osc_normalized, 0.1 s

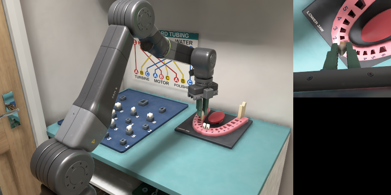R 659 -98 97, 0 0 -100, 88 -48 0, 15. Base. Camera -256 -512 595, 73 55 -40, 59 -81 -4

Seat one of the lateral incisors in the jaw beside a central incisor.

[-0.001, 0.002, -0.048, 0.000, 0.000, 0.000, 1.00, 0.000, 0.000, 0.000]
